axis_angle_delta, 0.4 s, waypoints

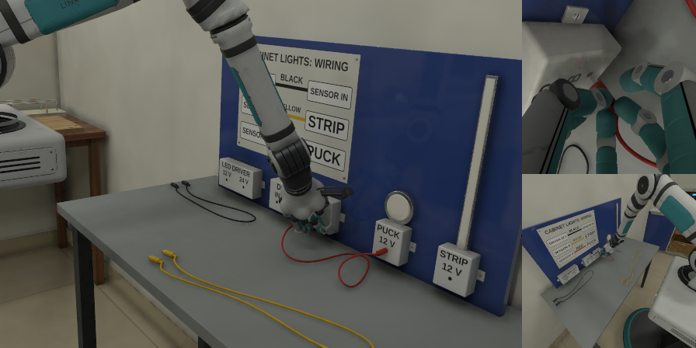R 705 -138 859, 59 27 -76, -80 34 -49, 6, tips 0 -9 144, 27 -9 146, 10 7 145, -9 8 145, -27 -9 146. Base. Camera -113 -912 1301, 62 73 -29, 77 -64 5

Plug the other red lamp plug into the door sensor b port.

position: 0.7 -0.1 0.1; gripper: 0.0; thumb: 0.0 0.1 0.0; index: 0.0 0.0 0.0; middle: -0.5 -0.1 -0.2; ring: 0.5 -0.2 -0.2; little: 0.0 0.0 0.0
base: 0.0 0.0 0.0
